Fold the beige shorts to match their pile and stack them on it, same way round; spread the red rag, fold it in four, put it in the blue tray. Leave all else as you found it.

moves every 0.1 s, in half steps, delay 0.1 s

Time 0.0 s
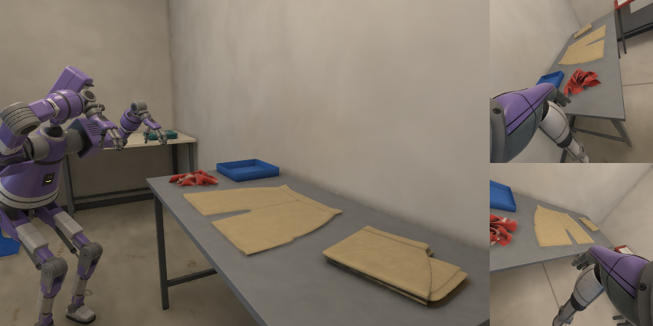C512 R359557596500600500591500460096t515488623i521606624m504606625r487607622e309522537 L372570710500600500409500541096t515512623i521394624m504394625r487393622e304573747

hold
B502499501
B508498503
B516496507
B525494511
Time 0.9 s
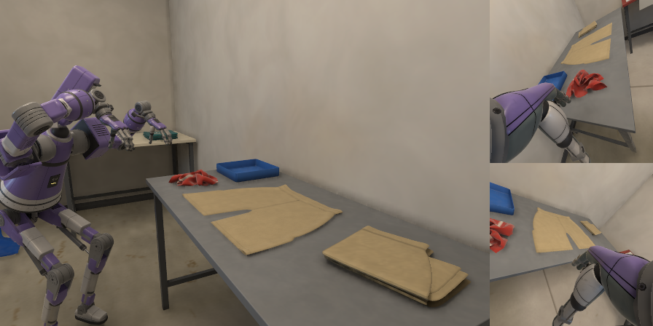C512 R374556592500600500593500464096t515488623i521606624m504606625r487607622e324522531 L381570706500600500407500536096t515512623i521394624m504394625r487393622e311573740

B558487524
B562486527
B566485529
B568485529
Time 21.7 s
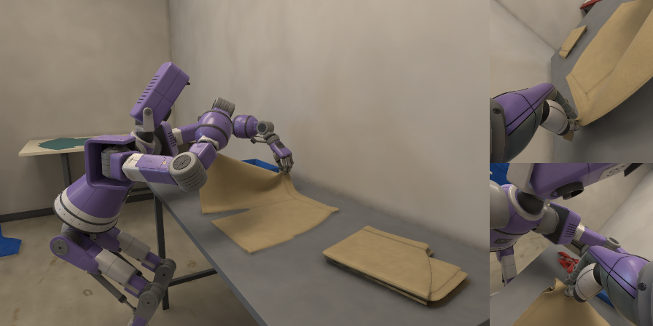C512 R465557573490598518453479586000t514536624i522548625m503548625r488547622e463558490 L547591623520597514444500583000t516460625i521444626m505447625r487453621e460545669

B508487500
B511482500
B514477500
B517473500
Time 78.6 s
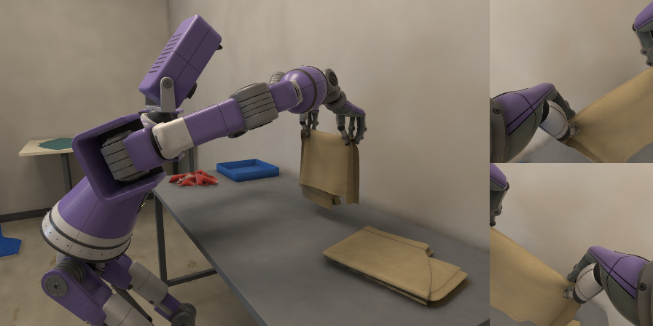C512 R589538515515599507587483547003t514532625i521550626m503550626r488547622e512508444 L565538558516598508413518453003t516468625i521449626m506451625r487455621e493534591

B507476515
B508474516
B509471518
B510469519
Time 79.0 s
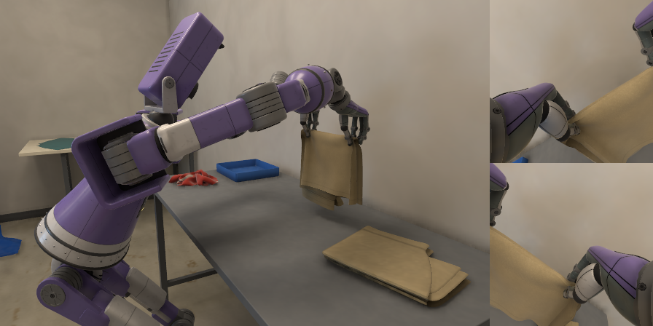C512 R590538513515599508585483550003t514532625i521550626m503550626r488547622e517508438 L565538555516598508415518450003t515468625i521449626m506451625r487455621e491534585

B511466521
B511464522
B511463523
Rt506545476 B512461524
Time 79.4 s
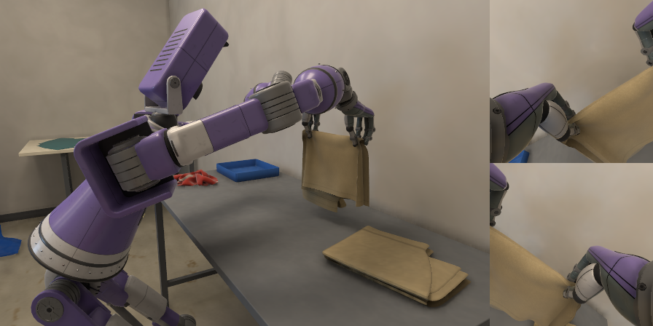C512 R594538509514599509582483555003t515532625i521550626m503550626r488547622e524508430 L566538550515598509418518445003t515468625i521449626m506451625r487455621e490534575

B513460524
B513461524
B512460524
B512460525
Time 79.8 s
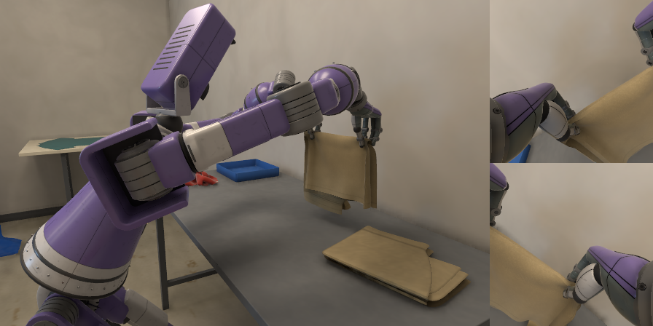C512 R597538504514599510577483561003t515532625i521550626m503550626r488547622e533508422 L566538543514598510422518439003t515468625i521449626m506450625r487455621e489534564

B513459525
B513459525
B513460524
B512461524
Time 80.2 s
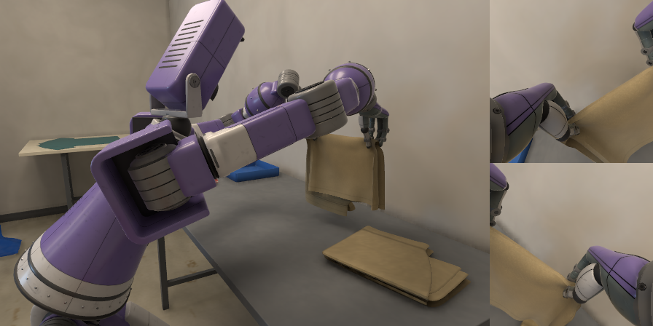C512 R600538501513599511573483566003t515532625i521550626m503550626r488547622e543508413 L567538538514598511427518435003t515468625i521449626m506450625r487455621e489534552

B512463523
B511464523
B511466521
B510468519
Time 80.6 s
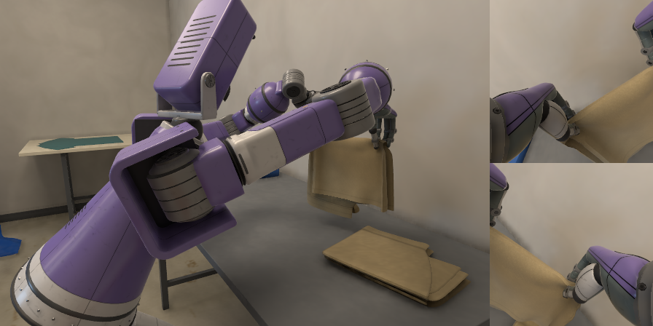C512 R605538497512599512568483571003t515532625i521550626m503550626r488547622e553508406 L569538532513598512432518429003t515468625i521450626m506450625r487455621e490534541

B509470519
B508473517
B508475515
B507478514
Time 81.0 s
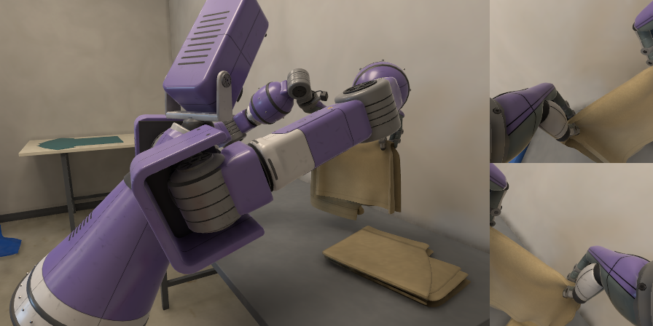C512 R608538495512599512565483574003t515532625i521550626m503550626r488547622e562508401 L571538527512598513435518426003t515468625i521450626m506450625r487455621e491534532

B506481512
B505484510
B504487508
B502491506
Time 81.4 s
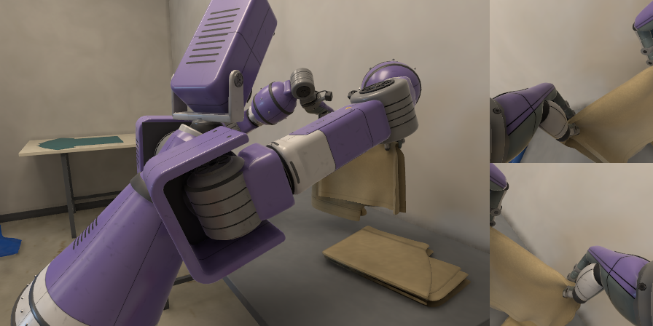C512 R611538493511599513562483577003t516532625i521550626m503550626r488547622e567508398 L572538525512598513438518423003t515468625i521450626m506450625r487455621e492534526

B501494504
hold
hold
hold
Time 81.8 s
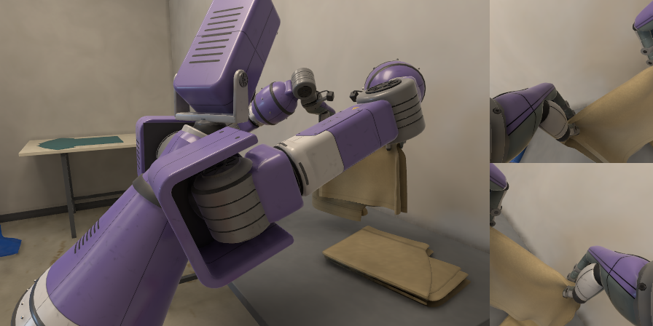C512 R611538493511599513560483578003t516532625i521550626m503550626r488547622e569508397 L572538523511598514439518422003t515468625i521450626m506450625r487455621e492534524

hold
hold
hold
hold
hold
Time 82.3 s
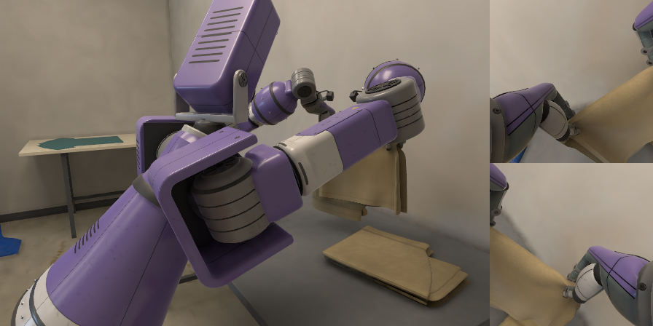C512 R611538493511599513561483578003t516532625i521550626m503550626r488547622e569508397 L572538523511598514439518422003t515468625i521450626m506450625r487455621e492534524

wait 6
R502500499 L502500499
R505500497 L505500497
R507500493 L510500494
R511500491499498498500 L514500492500502500500
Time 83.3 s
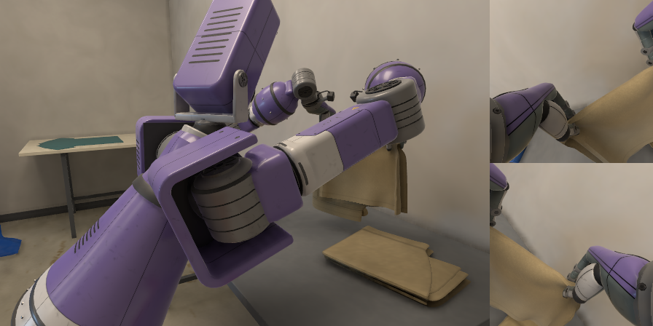C512 R612538493511599513561483578003t516532625i521550626m503550626r488547622e569508397 L573538523511598513439518422003t515468625i521450626m506450625r487455621e493534524

R514500489 L515500491
R516500488499498498500 L518500491
R519500486500498496500 L521500489502502499500
R521500485 L525500487
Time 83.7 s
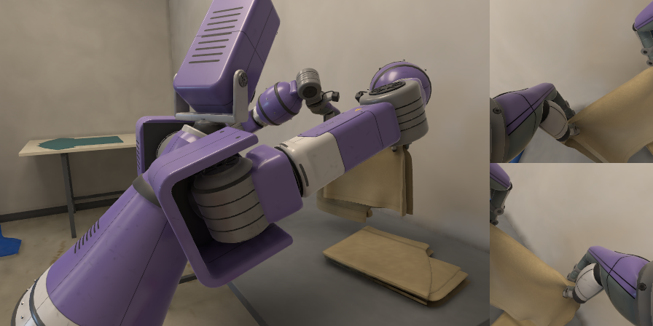C512 R615539490512598512559483579003t516532625i521550626m503550626r488547622e570509396 L576538521511598513439518423003t515468625i521450626m506450625r487455621e495534523

R523500484499498498500 L525500487
R524502482498498497500 L528502485500502500500
R526502481 L530502484
R528502480498498497500 L532502483502504499500
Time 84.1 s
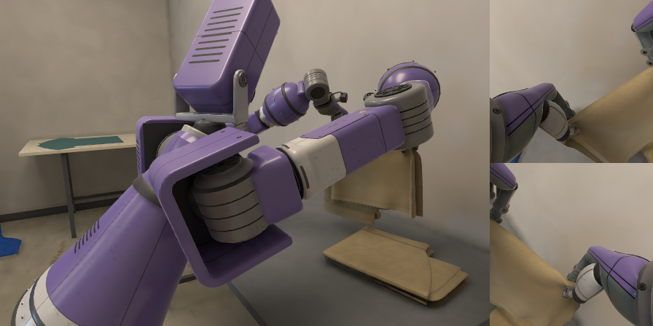C512 R619539487514598512558482579003t516532625i521550626m503550626r488547622e572510394 L581539519512598514438518424003t515468625i521450626m506450625r487455621e500533521

R528502478498498497500 L532500483
R528502478500498496500 L532502483
R531502478500496496500 L533500482499502498500
R531502478498496497500 L533502482502504499500
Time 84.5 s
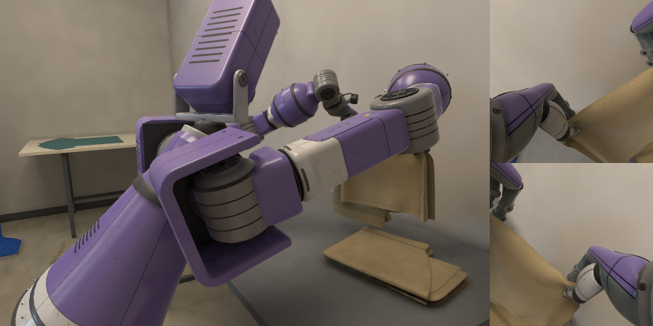C512 R626539482517598511556481581003t516532625i521550626m503550626r488547622e573512391 L589540515512598514436519425003t515468625i521450626m506450625r487455621e506533518

R531502478498498497500 L533502482502504499500
R528502478499498494500 L533502482
R530502477499498494500 L535500481500502500500
R530502477 L535502481502504499500
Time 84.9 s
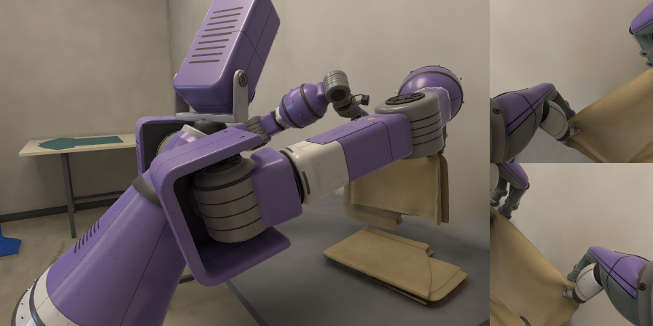C512 R633540478520597510554480582003t516532625i521550626m503550626r488547622e574513390 L596540511513598514434519427003t515468625i521450626m506450625r487455621e511533514

R530502479498498497500 L533502482
R528502480498496497500 L531502485e520490483
R526502481500496496500e502500496 L528500485500502500500
R526502481500498496500 L528500485502504499500
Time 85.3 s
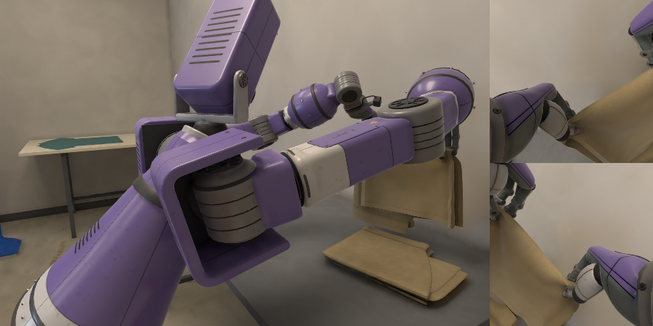C512 R639541473521597510552480583003t516532625i521551626m503550626r488547622e575515389 L603541507513598515433520428003t515468625i521450626m506450625r487455621e517532510

R526498481 L527500486
R521504485498498497500 L525504487
R519500486 L521502489500502500500
R518500487498498497500 L519500488
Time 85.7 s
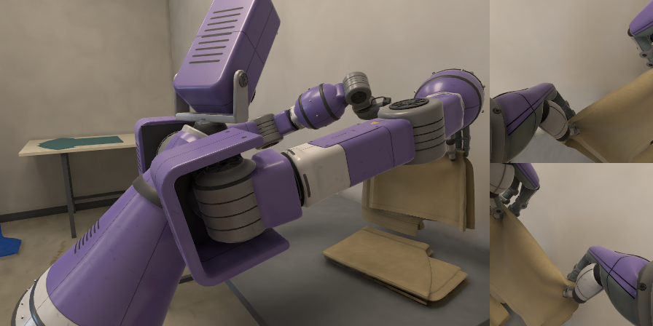C512 R643541470524597510550479584003t516532625i521551626m503550626r488547622e575515389 L608541505514598515432520430003t515468625i521449626m506450625r487455621e520530506

R514500489 L515500491
R513500490 L514500492501502497500
R509500492499500498500 L511500495
R506500494 L507498496
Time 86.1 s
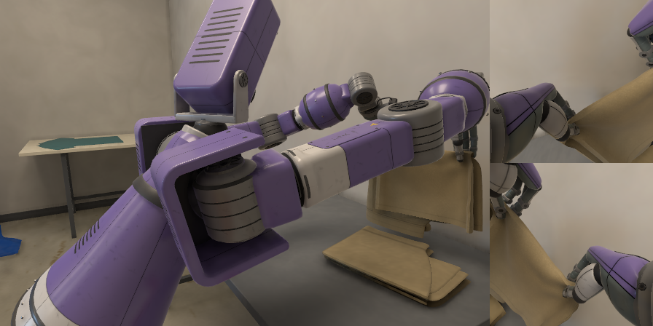C512 R647541468525596509549479584003t516533625i521551626m503550626r488547622e575516390 L612541502515598515431521431003t515468625i521449626m506450625r487455621e523530503

L503498498
hold
hold
hold
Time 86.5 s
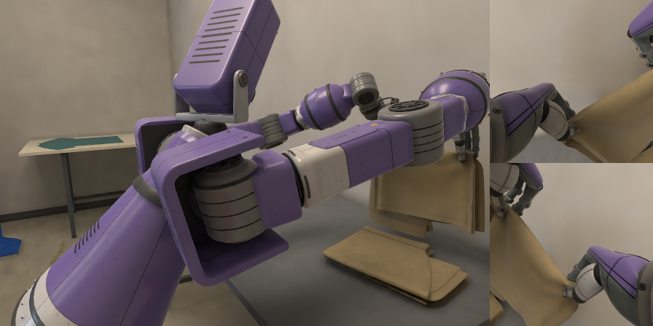C512 R647541467525596509549479585003t516533625i521551626m503550626r488547622e575516390 L613541502515598515431521431003t515468625i521449626m506450625r487455621e523530502

hold
hold
hold
hold
hold
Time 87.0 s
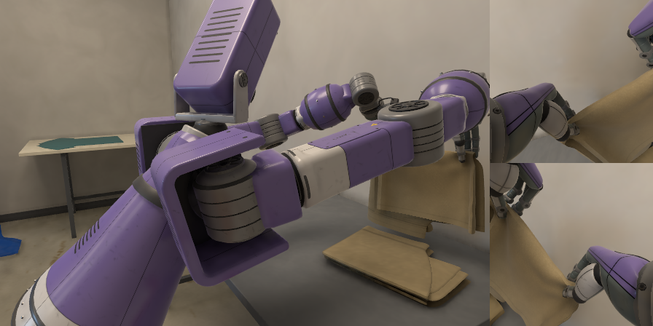C512 R647541467525596509549479585003t516533625i521551626m503550626r488547622e575516390 L613541502515598515431521431003t515468625i521449626m506450625r487455621e523530502

hold
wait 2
R500508500 L497506499
R499516498500498500500 L497516499
R500522496 L496522498
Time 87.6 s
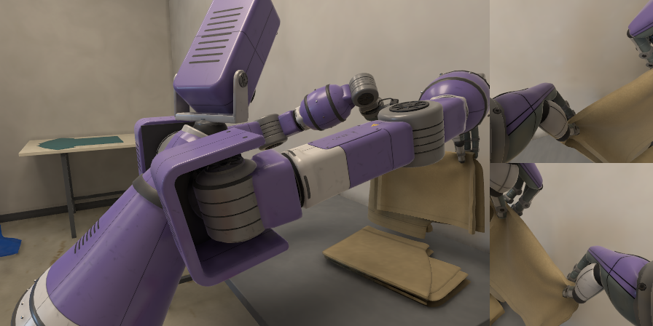C512 R647542467525596509549479585003t516533625i521551626m503550626r488547622e575516389 L612542502515598515431521431003t515468625i521449626m506450625r487455621e523530503

R500522496 L495520496
R497520495 L495518496
R496520493502500499500 L492520495
R495520492 L491520494
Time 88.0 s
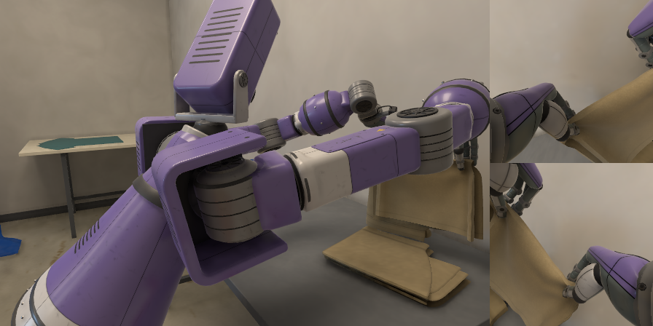C512 R647547466525596509549479585003t516533625i521551626m503550626r488547622e577519386 L612547501515598515431521431003t515468625i521449626m506450625r487455621e522533504

R491522489502500499500 L489522490502500499500
R489522486 L487522487
R485522483502500499500 L484520486502500499500
R484522482e506500456 L483518484
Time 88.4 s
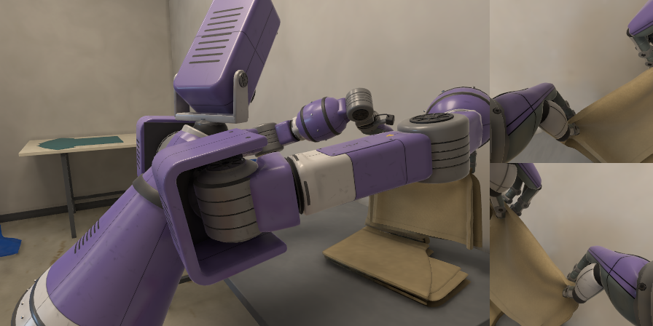C512 R645551464526596510549478584003t516533625i521551626m503550626r488547622e579520379 L610551499516597516431522431003t515468625i521449626m506450625r487455621e521537505

R481522481502500499500e506500456 L482522483502498499500
R484520482e504502460 L482522483
R484522482502500499500e503502463 L482522483502500499500
R484524482502500499500 L482522483
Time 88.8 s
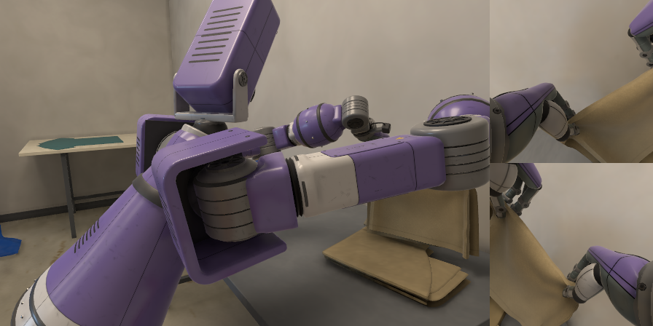C512 R642555461527596511548476584003t516533625i521551626m503550626r488547622e580521371 L606555496517597517432524431003t515468625i521449626m506450625r487455621e520540507

R483526480502500499500 L481524484502500499500e491514508
R484520482503500501500 L483520484e492510505
R482524483503500501500 L482526483502500499500e492512505
R483526480502502499500 L482526483502500499500
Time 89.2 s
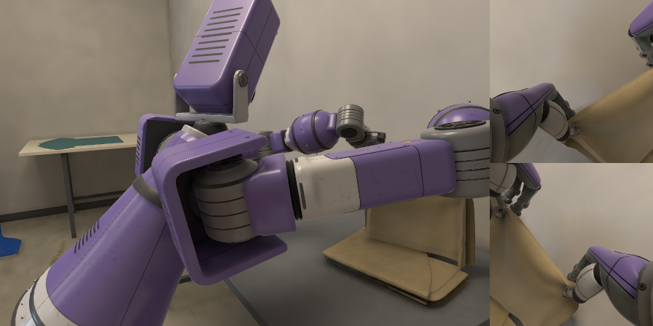C512 R638560458527595513548474584003t516533625i521551626m503550626r488547622e581521364 L603560492518597518432525431003t515468625i521449626m506450625r487455621e518543508

R483526480502502499500 L482524483
R481524481 L481524481502500499500
R481524481503500501500 L481524481
R483524480 L479524482502500499500
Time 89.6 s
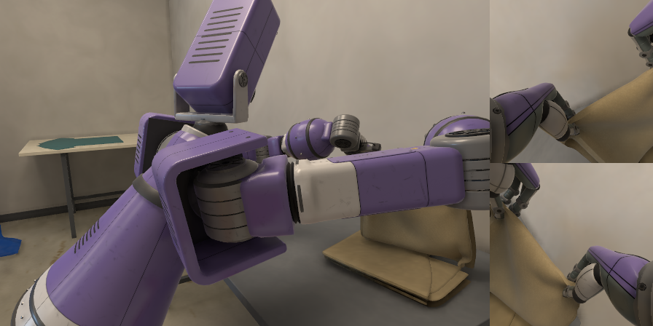C512 R634565454528595514549473583003t516533625i521551626m503550626r488547622e581523357 L599565489519596519432527432003t515468625i521449626m506450625r487455621e517546509

R483526480503502501500 L479524482
R481526481 L481524481502500499500
R480526479502502499500 L480526479502500499500
R480524479 L478524480502500499500
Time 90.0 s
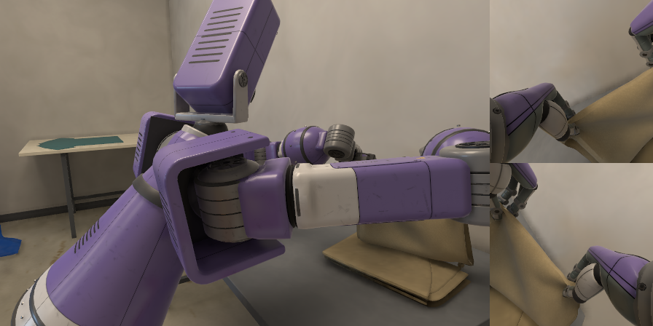C512 R630571449528595516550471582003t516533625i521551626m503550626r488547622e581526351 L595571484520596520432528432003t515468625i521449626m506450625r487455621e515550509

R482524478503500501500 L481524481
R483526480503502501500 L481524481502500499500
R483526480 L481524481
R481526481503502501500 L479526482502500499500e497510499
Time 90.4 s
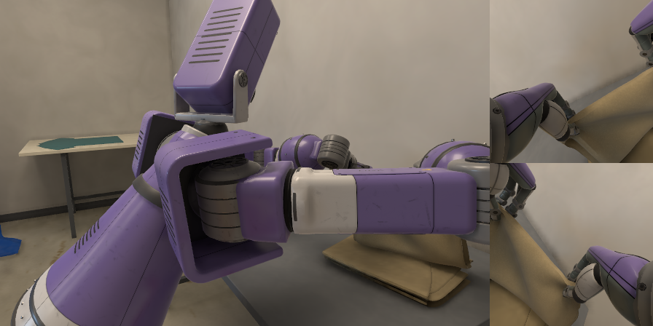C512 R626576445528594517551470580003t516533625i521551626m503550626r488547622e580530346 L591576480521595521433530433003t515468625i521449626m506450625r487455621e515554509

R481524481503502501500 L479526482502500499500
R481524481504502500500 L481522481502500496500
R481524481504504500500 L481524481
R483526480506504501500 L481524481502500499500
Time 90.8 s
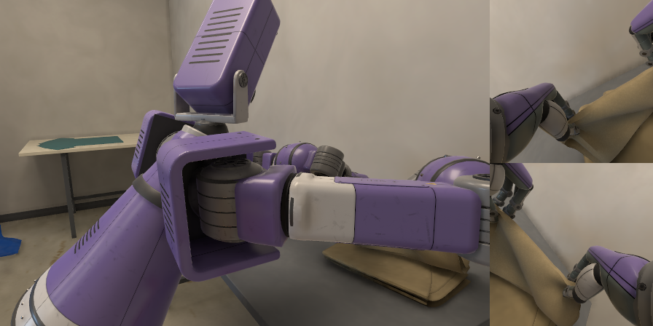C512 R622582441529594520552467579003t516533625i521551626m503550626r488547622e579534341 L587581476523595523433532433003t515468625i521449626m506450625r487455621e514556508

R484524482504504502500 L482524483502500499500
R484524482504504502500 L482524483503500498500
R482522483506504501500 L482524483
R484522482e491512478 L482522483502498499500
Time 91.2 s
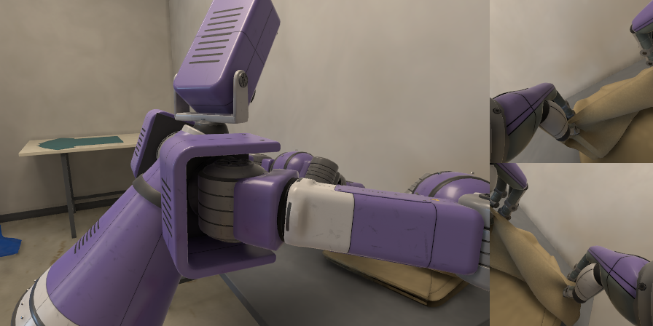C512 R619587438528593522555466576003t516533625i521551626m503550626r488547622e577538336 L583587473524594524433534434003t515468625i521449626m506450625r487455621e514560507

R484524482503504501500e492512484 L482522483503498498500
R483522484504504500500 L482522483503500498500
R483522484506504501500 L483522484
R485520483 L483520484502500499500e500508496
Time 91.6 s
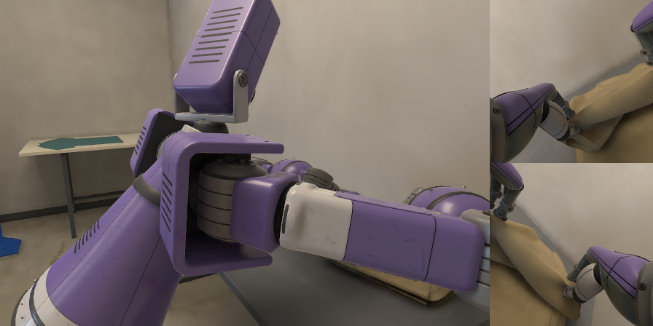C512 R615591434529593524557463573003t516533625i521551626m503550626r488547622e575542332 L580591469525593526434536434003t515468625i521449626m506450626r487455621e514563505

R485520483503504501500 L483520484502500499500e504502495
R485518483506504501500 L485518483502500496500e513480499
R486518485506502501500 L486518485e520460502
R486518485504502500500 L486516485503500498500e525450499
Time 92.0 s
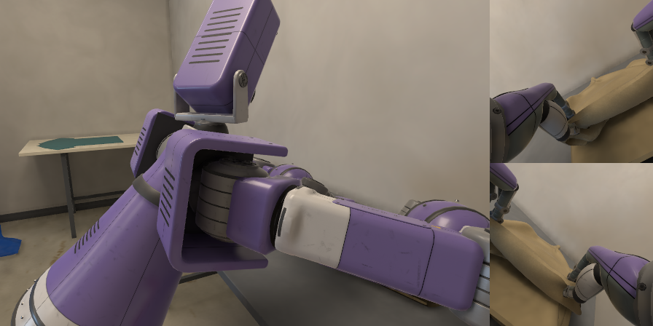C512 R612595431528592526560462571003t515533625i521551626m503550626r488547622e573545328 L576595466527592527435538435003t515468624i521449626m506450626r487455621e515563505

R488518484504502500500 L487516487e525454494
R487516487506502501500 L487518487502500499500e524458490
R488516489506502501500 L488516489502500499500e523462488
R488514489504502500500 L488514489503500498500e524466485
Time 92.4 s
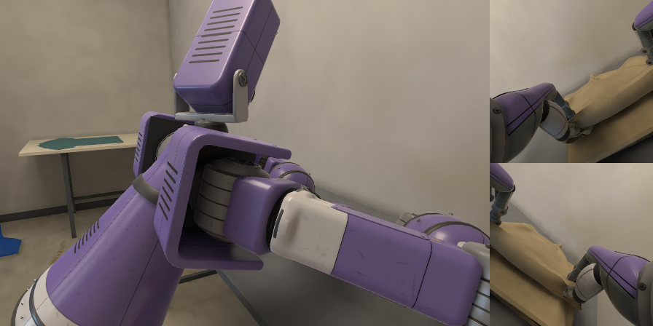C512 R609598428528592529560460569003t515533625i521551626m503550626r488547622e571548324 L574598463528592528435540435003t515468624i521449626m506450626r487455621e520554504

R490514487504502500500 L486512490e521472485
R493508493 L491508494e513482490
hold
hold
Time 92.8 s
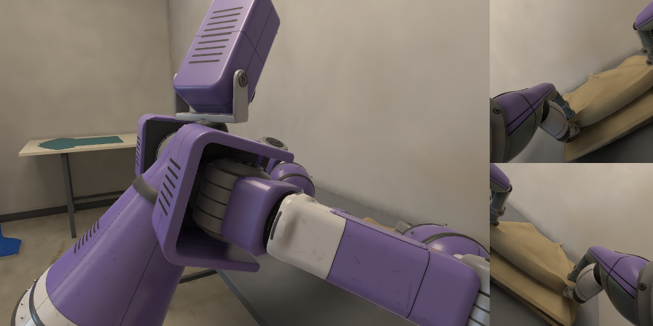C512 R607601426529591531561458567003t515533625i521551626m503550626r488547622e569550322 L572600461530591530436542436003t515467624i521449626m506450626r487455621e524548501

hold
hold
R500500500498500501500t505540480i497476488m502488493r500502500 L500502500498500501500t505461481i497523488m499511494r501501499
R500500500496502505500t502521491i499493496m501501497r499511501 L500500500495500503500t502479492i499506496m499498498r500492500
R499500498494502506500t500498499i500513500m501516500r499520500 L498500501494498506500t500502499i500487500m498488499r500481501
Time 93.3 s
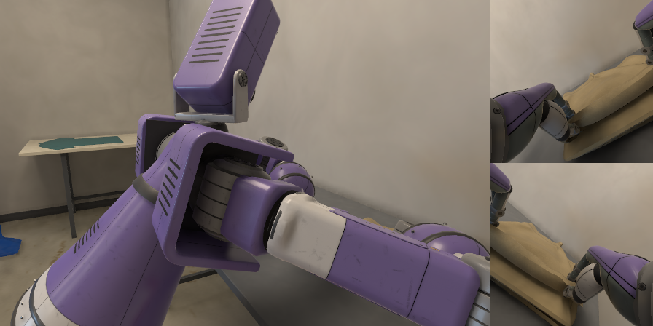C512 R607601426528591530562459567003t515533625i521551626m502550626r488548622e569550322 L572601461529591529435541436003t515467624i521449626m506450626r487453621e524548501

R499500498494502506500t500489500i500520500m502519500r499520501 L500498500494498506500t500511500i499480500m498483500r500477500
R499498498493502507500t500485500i500520499m502517499r501511499 L499498498494500506500t500515501i500480499m499483500r501481500
R497498499493502507500t500486500i500514499m501511499r501508499 L499498498493500507500t500514500i500484498m499486500
R497496499493502507500t500495500i500504499m500504499 L499498498493500507500t500504500i500495499m500494500
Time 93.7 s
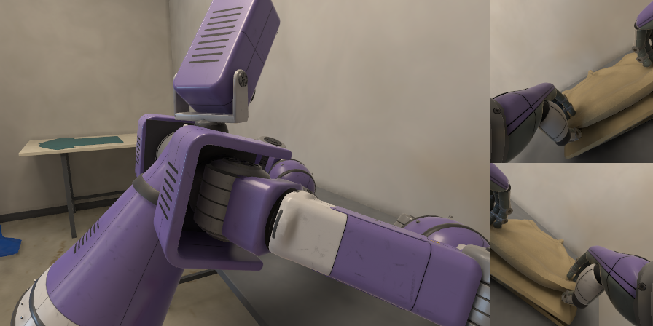C512 R607601426525593526564464568028t515525624i521569626m504568626r487568623e570548323 L571600461525593526434536434028t515475624i521431626m504434625r487431622e523548502

R497498499493502507500t500501500i500499500 L500498500493500507500i500501500r500499500
R499498498493502507500m500499500 L500498500493500507500t500498500m500501500
R497498499493502507500t500502500 L500498500494500506500t500491499i500501500r500503500
R500498500494502506500 L499498498494500506500t501484497i500504499m500503499
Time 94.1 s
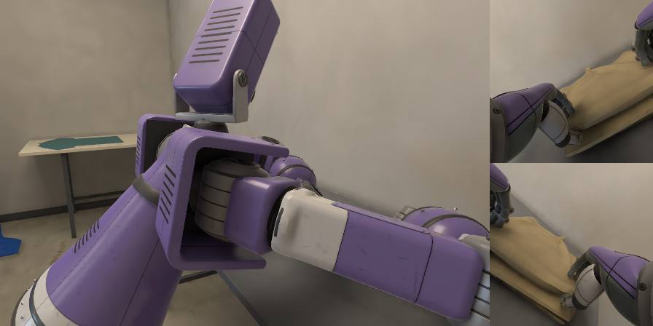C512 R606600425520596520567472568036t515522624i521572625m504572625r488572622e571546325 L571600461520596520433528432037t515479624i521427625m504428625r488427622e521547504

R500498500496502505500 L499498498496500505500t501479495i500507499m500505499
R499500498497500502500 L499500498497500502500t501486497i500506499r500502500
L500500500498500501500t500496500i500502500r500503500
L500500500t499503502m500502500r500504500
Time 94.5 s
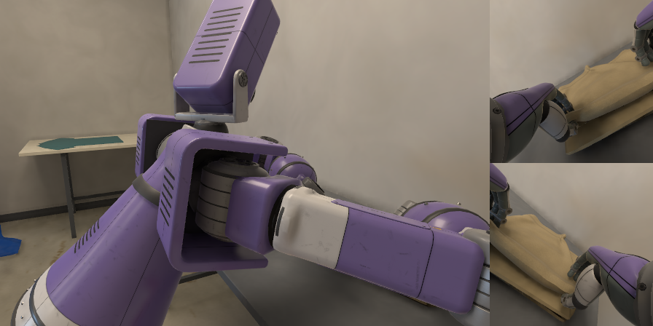C512 R606600425517597517568476569035t515522624i521572625m504572625r488573622e572545326 L571600460517597517432524431013t516460621i521432624m504432624r488431622e521547504

Lt499505502i500499501
Lt499505502i500499501r500503500
Lm500501501r500503500
Lt500503501
R494498494499500503500 L493500493e507488496
